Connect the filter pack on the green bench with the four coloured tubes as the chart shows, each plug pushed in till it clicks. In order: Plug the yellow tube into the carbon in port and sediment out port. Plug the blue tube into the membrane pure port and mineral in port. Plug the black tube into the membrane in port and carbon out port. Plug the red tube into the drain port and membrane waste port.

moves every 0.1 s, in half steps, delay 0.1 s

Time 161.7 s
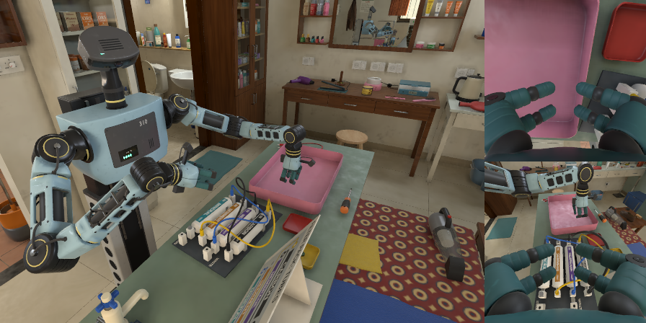C529 R472614436555544571579500439025t519480609i519520609m481520609r481480609e382632373 L549665500500600500457500410024t519520609i519480609m481480609r481520609e488621545

hold
hold
B499503502
B498510506
B495519511
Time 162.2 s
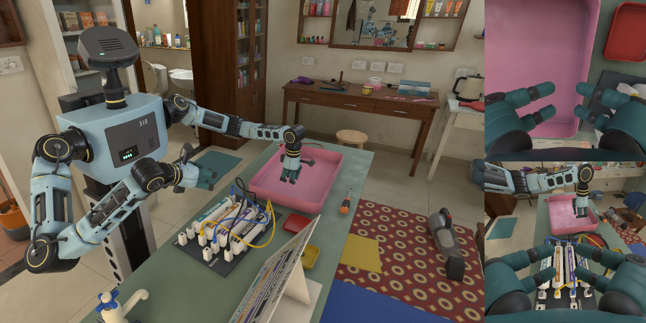C529 R473615437554543572580500440025t519480609i519520609m481520609r481480609e384632375 L549665502501600501458501409024t519520609i519480609m481480609r481520609e489621548

B493529516
R500498511497500501500 B490538521
B488545526
B486551529
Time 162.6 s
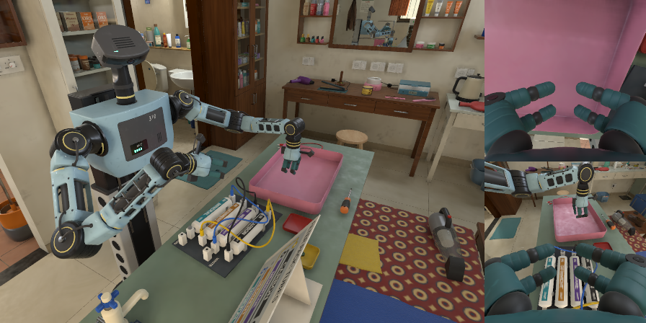C529 R481615458550544575583500445025t519480609i519520609m481520609r481480609e396632390 L553665528500600501463501407024t519520609i519480609m481480609r481520609e489621570

B485556532
B484560534
B483562536
B483562536
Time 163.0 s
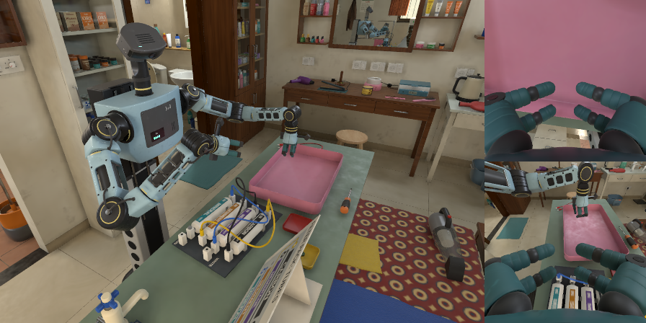C529 R492615499540544580589500455025t519480609i519520609m481520609r481480609e413632417 L556665576500600500474500403024t519520609i519480609m481480609r481520609e488621605

B483561535
B484558533
L497496497500500500500 B486554531
B487549528
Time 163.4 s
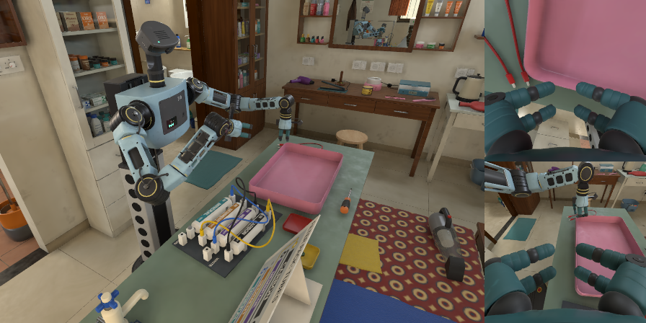C529 R497614531533545583593500463025t519480609i519520609m481520609r481480609e428632446 L554665613500600500483500401024t519520609i519480609m481480609r481520609e483621641

B489542524
B491534520
B494525515
B496516509
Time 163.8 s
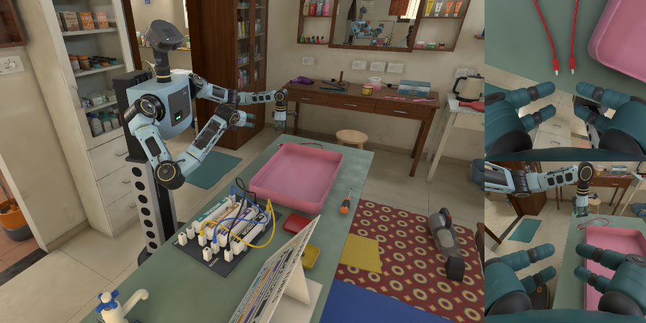C529 R499614553528545585595500469025t519480609i519520609m481520609r481480609e435632464 L551665639500600500489500401024t519520609i519480609m481480609r481520609e478621661

hold
hold
L497498497
hold
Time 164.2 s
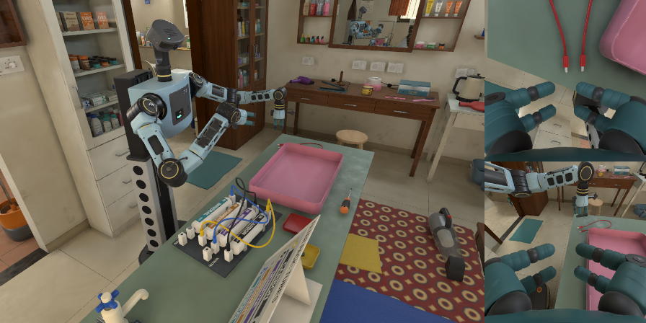C529 R499615554528544585595500469025t519480609i519520609m481520609r481480609e436632466 L551665640500600500490500401024t519520609i519480609m481480609r481520609e478621663

hold
hold
hold
hold
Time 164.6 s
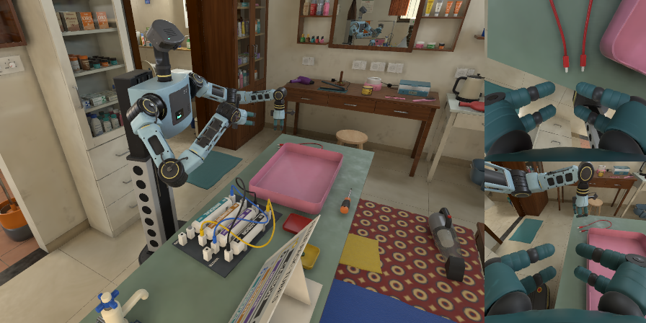C529 R499614555528545585595500469025t519480609i519520609m481520609r481480609e436632466 L551665641500600500490500401024t519520609i519480609m481480609r481520609e478621664

L501508496
L505520493500502500500
L507530492
L507536492
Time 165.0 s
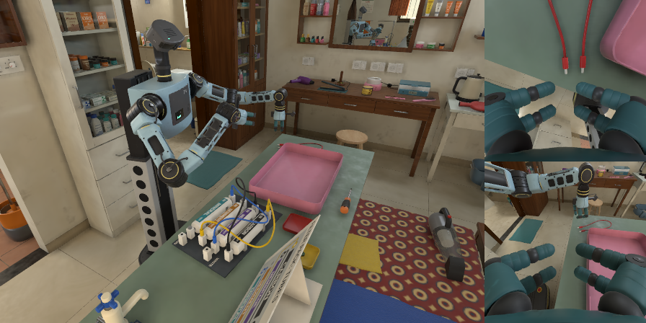C529 R499615555528544585595500469025t519480609i519520609m481520609r481480609e436632466 L552668640500600500489500401024t519520609i519480609m481480609r481520609e478622662

L505534493
L501526496
L499514497
hold
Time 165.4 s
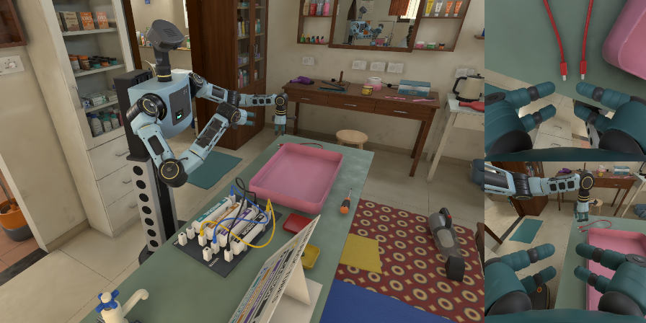C529 R500615555528544585595500469025t519480609i519520609m481520609r481480609e436632466 L552673639500600500489500401024t519520609i519480609m481480609r481520609e479624660

hold
hold
L509512499500498500500t500499500m500501500
L523526500500496500500t500498499i500504498m500503498r500496498
L540548500500492500500t500497500i500502500m500503500r500497500
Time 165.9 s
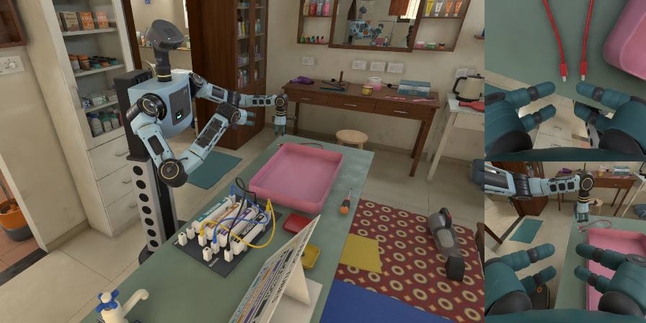C529 R499614555528544585595500469025t519480609i519520609m481520609r481480609e436632466 L553675639500600500489500401024t519520609i519480609m481480609r481520609e480624658

L548564499501490498500t500498499i500504498m500504498r500496498
L541568498501490498500t500500501i500500501m500500501r500500501
L528562500t500500501m500500501
L515548501i500499501r500501501
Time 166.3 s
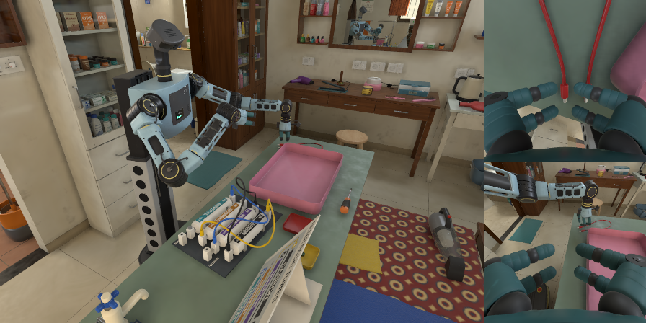C529 R500615555528545585595500469025t519480609i519520609m481520609r481480609e436632466 L561686639499600499495499400019t519518609i519483609m481483608r481517609e486623648

L504536501
L500524500
L498516499
hold
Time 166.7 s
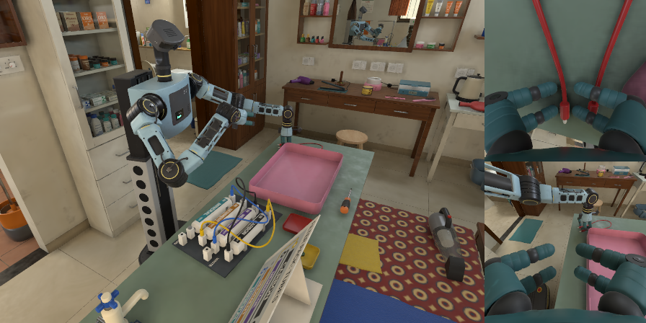C529 R499614555528544585595500469025t519480609i519520609m481520609r481480609e436632466 L563692640500600500495500400019t519518609i519482609m481482609r481517609e487624645

hold
hold
hold
L498506499t500495500i500505500m500505500r500495500
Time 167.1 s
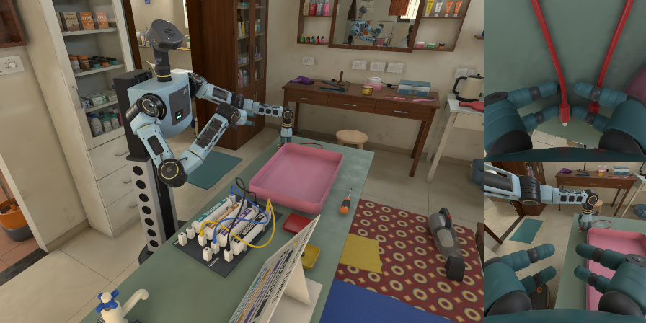C529 R499615554528544585595500469025t519480609i519520609m481520609r481480609e436632466 L563692639500600500495500400019t519518609i519482609m481483609r481517609e487624645

L498506499502498501500
Lt500495500i500505500m500505500
Lt500495501i500505501m500500501r500500501
L496504500500500500500t500496501i500504501
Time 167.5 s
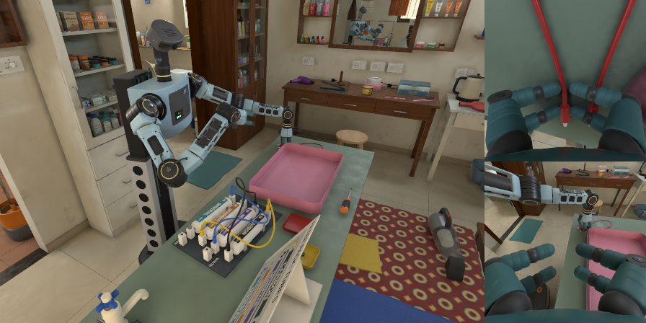C529 R499614554528544585595500469025t519480609i519520609m481520609r481480609e436632466 L563693639500600500496500400005t519510609i519489609m481486609r481513609e488623644

Lt500495500i500505500
Lt500495500i500505500m500499500
Lt500495500i500503500r500501500
L496506500t500498499i500503499m500503499r500497499
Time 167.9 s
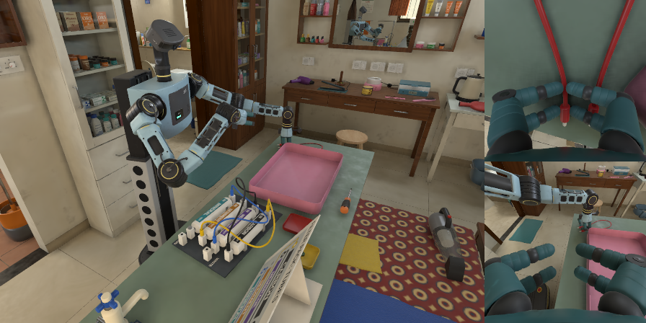C529 R499614554528544585595500469025t519480609i519520609m481520609r481480609e436632466 L563692639501600500496500400003t519508610i519490610m481485609r481514609e487624644

Lt500497497i500506496m500506497r500494497
Lt500496496i500508495m500508496r500492496
hold
hold
hold
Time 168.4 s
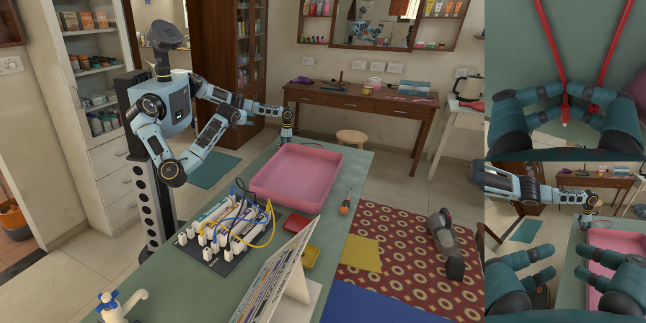C529 R499614554528544585595500469025t519480609i519520609m481520609r481480609e436632466 L563693639500600500496500400002t519508609i519490609m481488608r481512608e487624644

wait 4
L494480500t500495497i500508495m500507496r500493496
R499502502 L493454497t500494495i500510493m500509494r500491494
R499504502 L491420495t500493495
R497508501 L486398493
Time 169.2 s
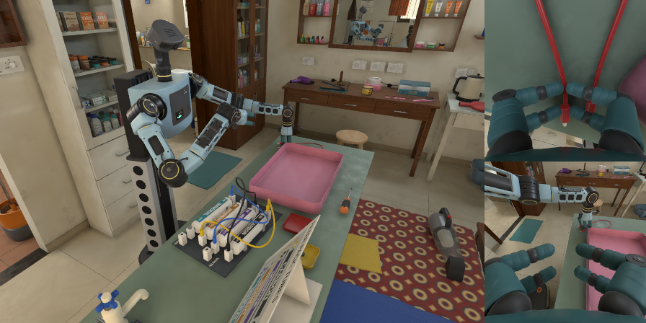C529 R500615555528544585595500469025t519480609i519520609m481520609r481480609e436632466 L563686639500600500496500400002t519508609i519490609m481488608r481512609e486624648

R498510499 L481376489500500494500e484482549
R501516498503502499500 L477360483499502487500e478480558
R501518498505502498500 L472356479498504478500e471482562
R500522500507504498500 L469356475498506471500e468482558
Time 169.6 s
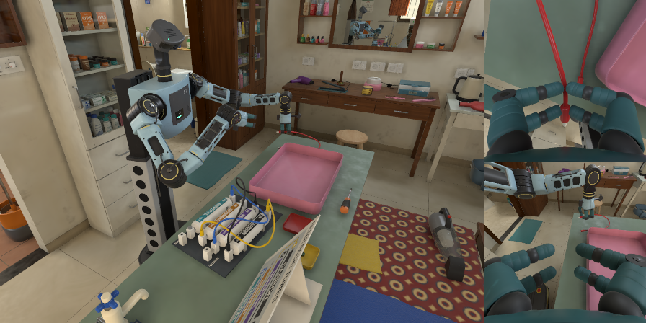C529 R500618555528543586595500469025t519480609i519520609m481520609r481480609e434634466 L560664637509600500495500400002t519508609i519490609m481488608r481512609e482621658

R502524501508504496500 L463358473496506464500
R504528501510504497500 L460362470498508461500
R506532500510504495500 L455364466496510460500
R506534500510506495500 L452366463495512457500
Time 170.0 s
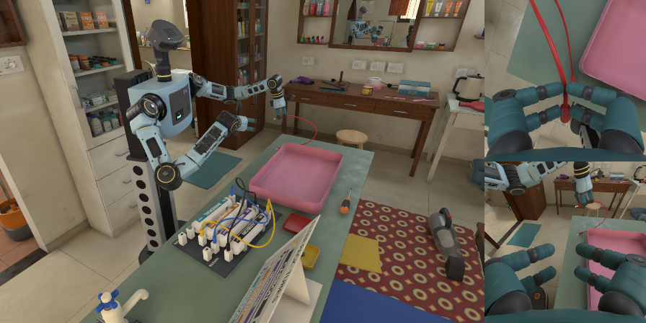C529 R501622555531538587594500467025t519480609i519520609m481520609r481480609e430637467 L554639632532595498491501400002t519508609i519490609m481488608r481512609e476618668

R506538500510506495500 L449368460495512457500
R504540500512506496500 L445372458493514457500
R506542500514506497500 L440374454493516457500e475474531
R506544500515508495500 L437374453491518456500
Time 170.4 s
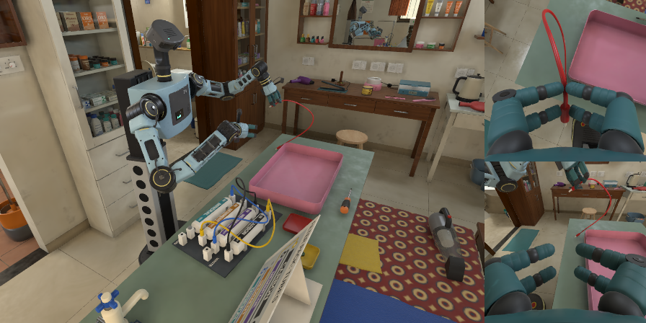C529 R503629555535530589593500463025t519480609i519520609m481520609r481480609e424642468 L545616625556583491483501401002t519508609i519490609m481488608r481512609e470614675

R508546501515508495500 L433376450490518458500
R508548501514508492500 L432380449489520460500
R509550499515508493500 L432382449489524462500
R509550499515508493500 L432384449488526463500
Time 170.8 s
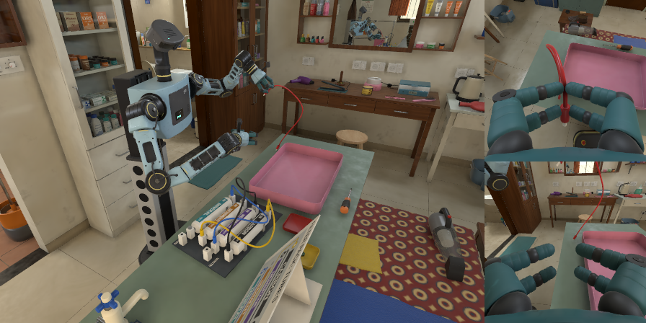C529 R505637556540521589591500459025t519480609i519520609m481520609r481480609e418647472 L534595616573566479472501404000t519507609i519491609m481488608r481512609e469610678

R508550501515510493500 L430384448485528465500
R506548500515510493500 L430384448485530467500
R506546500516510491500 L433380450484534468500
R506544500516508491500 L437378453485536471500
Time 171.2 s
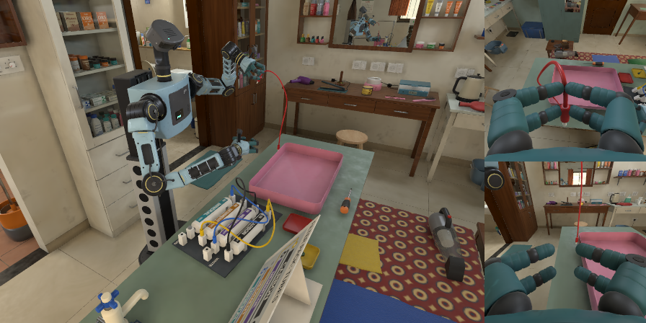C529 R507646556545510589589500454025t519480609i519520609m481520609r481480609e412651477 L522574607579547461455500410000t519507609i519491609m481488608r481512609e473607676

R506538500514508492500 L446382461486536475500
R504530501511506493500 L456392469488532481500
R501518498508504496500 L468412477490526486500
R498510499505504498500 L478434485493520491500
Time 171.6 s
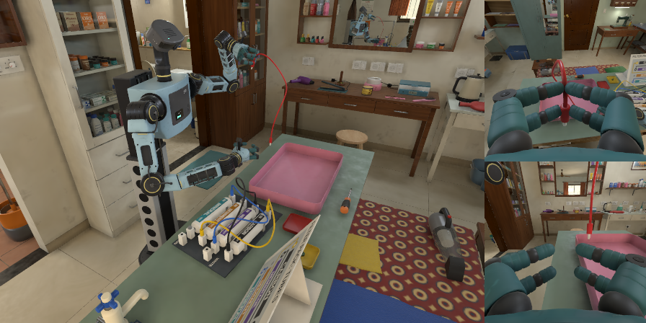C529 R508651556549502587587500451025t519480609i519520609m481520609r481480609e408655484 L514555601575535443439500420000t519507609i519491609m481488608r481512609e479601672

R498504499 L488460491
R498502499503502499500 L493480495497506497500
L496494499
hold
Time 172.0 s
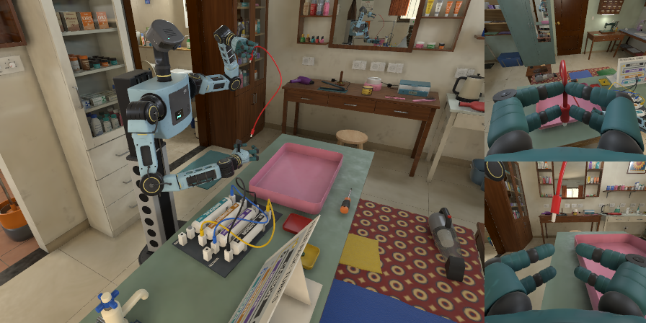C529 R508652556550500587587500450025t519480609i519520609m481520609r481480609e407655485 L513550600572532439435500424000t519507609i519491609m481488608r481512609e480599670

R498498499
hold
hold
hold
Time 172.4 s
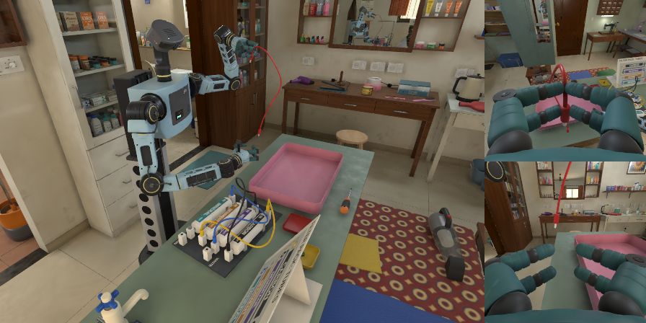C529 R508652556550500587587500450025t519480609i519520609m481520609r481480609e408655485 L513550600572532439435500424000t519507609i519491609m481488608r481512609e480599671

hold
hold
hold
hold
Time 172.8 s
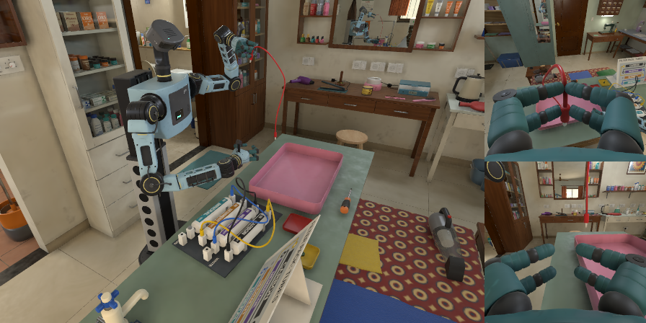C529 R508652556550500587587500450025t519480609i519520609m481520609r481480609e408655485 L513550600572532439435500424000t519507609i519491609m481488608r481512609e480599671

hold
hold
hold
hold
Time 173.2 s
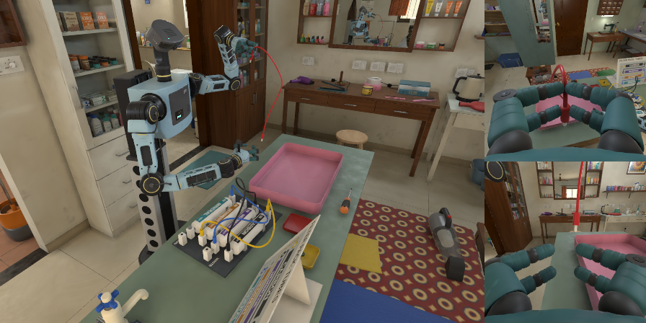C529 R508652556550500587587500450025t519480609i519520609m481520609r481480609e408655485 L513550600572532439435500424000t519507609i519491608m481488608r481512609e480599671

hold
hold
hold
hold
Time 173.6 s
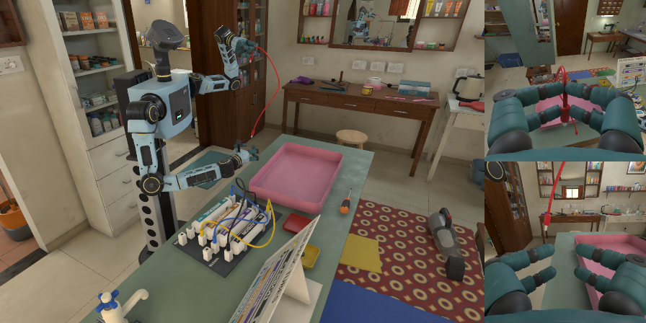C529 R508652556550500587587500450025t519480609i519520609m481520609r481480609e408655485 L513550600572532439435500424000t519507609i519491608m481488608r481512609e480599671

hold
hold
hold
hold
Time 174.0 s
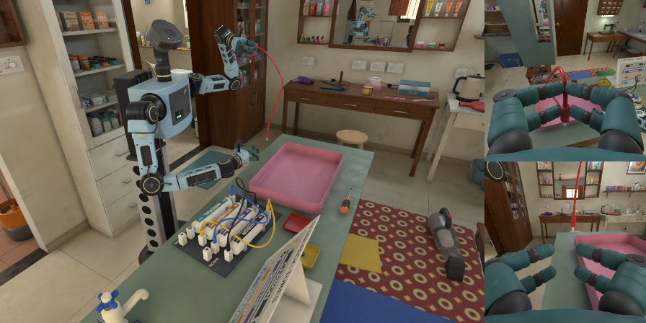C529 R508652556550500587587500450025t519480609i519520609m481520609r481480609e408655485 L513550600572532439435500424000t519507609i519491608m481488608r481512609e480599671

hold
hold
hold
hold
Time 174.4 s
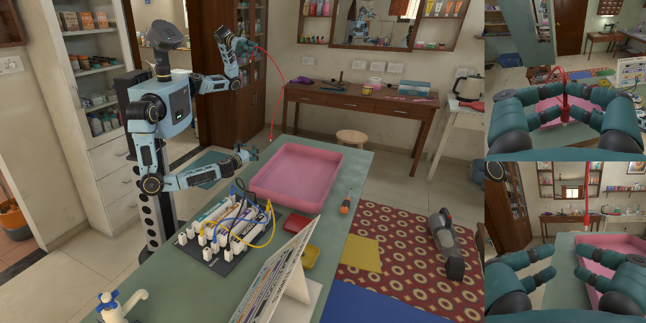C529 R508652556550500587587500450025t519480609i519520609m481520609r481480609e408655485 L513550600572532439435500424000t519507609i519491608m481488608r481512609e480599671

hold
hold
hold
hold
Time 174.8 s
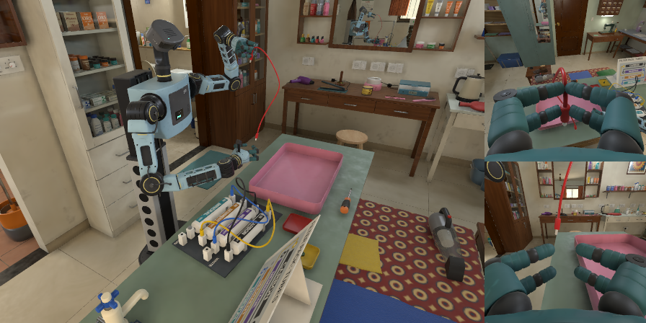C529 R508652556550500587587500450025t519480609i519520609m481520609r481480609e408655485 L513550600572532439435500424000t519508609i519492608m481488608r481512609e480599671

hold
hold
hold
hold
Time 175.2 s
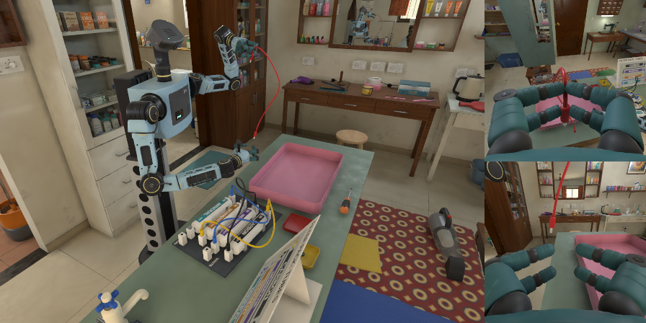C529 R508652556550500587587500450025t519480609i519520609m481520609r481480609e408655485 L513550600572532439435500424000t519508609i519492608m481488608r481512609e480599671

hold
hold
hold
hold
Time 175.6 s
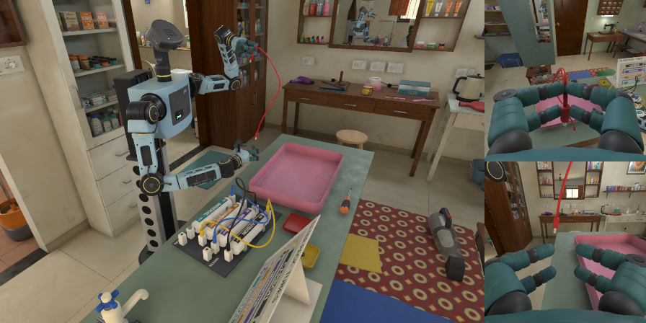C529 R508652556550500587587500450025t519480609i519520609m481520609r481480609e408655485 L513550600572532439435500424000t519508609i519492608m481488608r481512609e480599671

hold
hold
hold
hold
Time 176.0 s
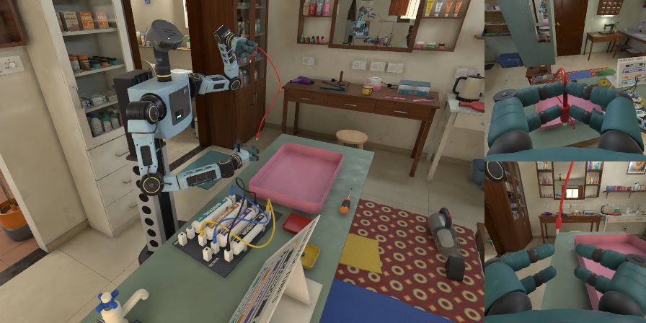C529 R508652556550500587587500450025t519480609i519520609m481520609r481480609e408655485 L513550600572532439435500424000t519508609i519492608m481488608r481512609e480599671

hold
hold
hold
hold
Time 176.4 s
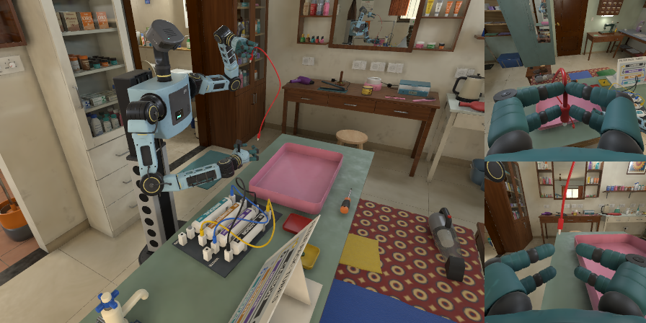C529 R508652556550500587587500450025t519480609i519520609m481520609r481480609e408655485 L513550600572532439435500424000t519508609i519492608m481488608r481512609e480599671

hold
hold
hold
hold
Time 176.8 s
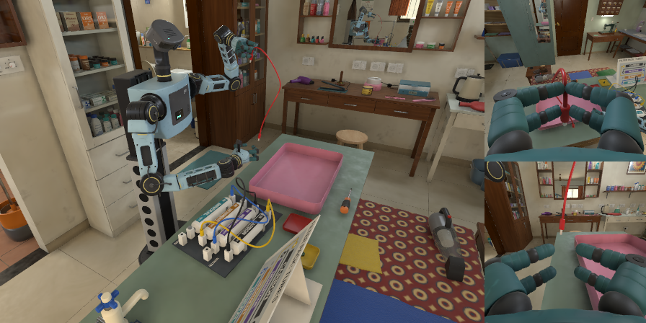C529 R508652556550500587587500450025t519480609i519520609m481520609r481480609e408655485 L513550600572532439435500424000t519508609i519492608m481488608r481512609e480599671

hold
hold
hold
hold
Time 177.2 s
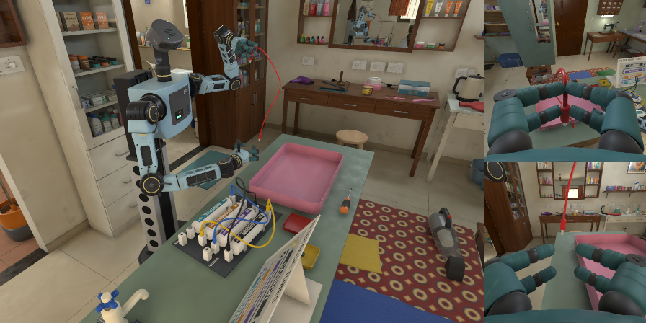C529 R508652556550500587587500450025t519480609i519520609m481520609r481480609e408655485 L513550600572532439435500424000t519508609i519492608m481488608r481512609e480599671

hold
hold
hold
hold
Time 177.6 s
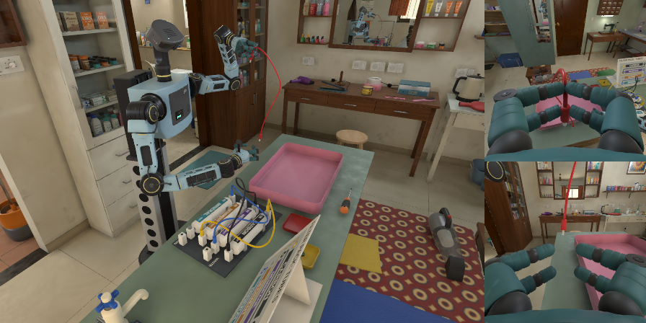C529 R508652556550500587587500450025t519480609i519520609m481520609r481480609e408655485 L513550600572532439435500424000t519508609i519492608m481488608r481512609e480599671

hold
hold
hold
hold
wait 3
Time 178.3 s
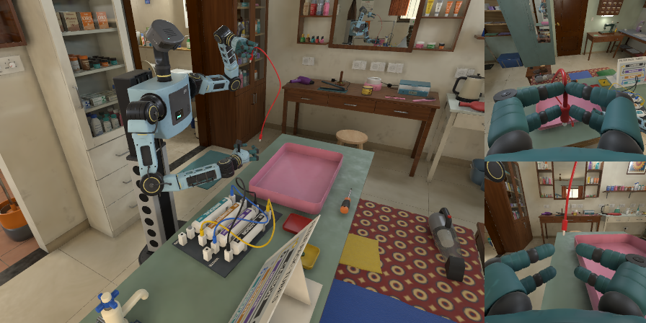C529 R508652556550500587587500450025t519480609i519520609m481520609r481480609e408655485 L513550600572532439435500424000t519508609i519492608m481488608r481512609e480599671

hold
hold
hold
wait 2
R506492517502506501500
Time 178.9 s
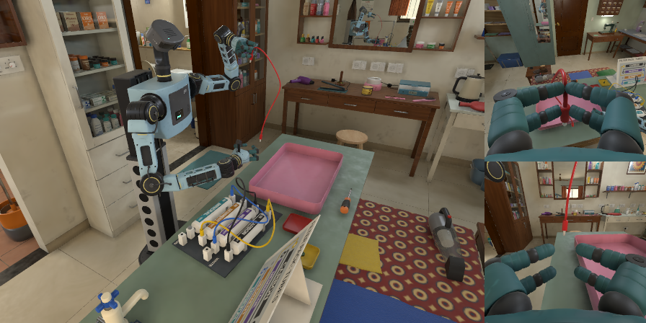C529 R508652556550500587587500450025t519480609i519520609m481520609r481480609e408655485 L513550600572532439435500424000t519508609i519492608m481488608r481512609e480599671

R516484536506512502500
R530476562509522505500
R541470579512528507500
R544466589512532507500
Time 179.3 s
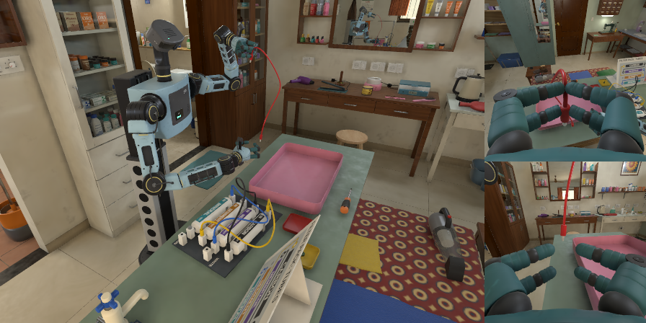C529 R512649563557498582582504443025t519480609i519520609m481520609r481480609e411657490 L513550600572532439435500424000t519508609i519492608m481488608r481512609e480599671

R542464586512532507500
R533468572511526504500
R523474551509520503500
R513486528
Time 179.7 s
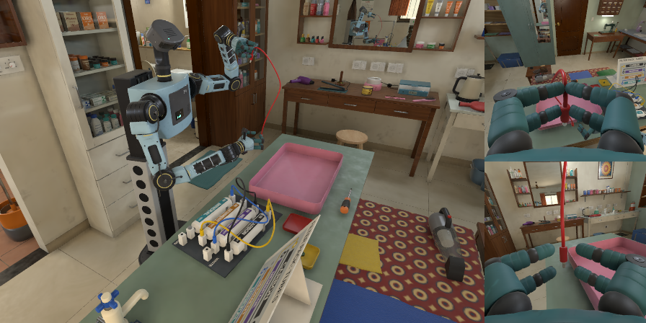C529 R520644577570495571571511431025t519480609i519520609m481520609r481480609e415659504 L513550600572532439435500424000t519508609i519492608m481488608r481512609e480599671

hold
hold
hold
hold
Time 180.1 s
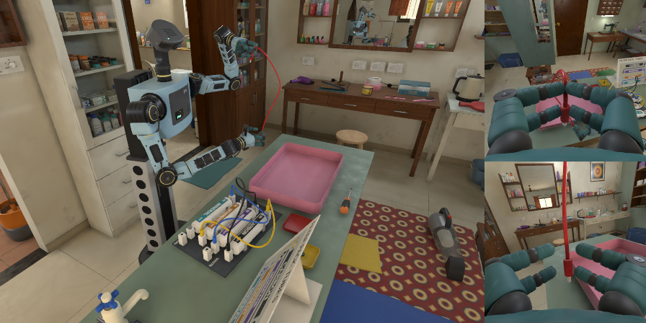C529 R522643580573494568569513428025t519480609i519520609m481520609r481480609e414659507 L513550600572532439435500424000t519508609i519492608m481488608r481512609e480599670

hold
hold
hold
R501496503494500504500
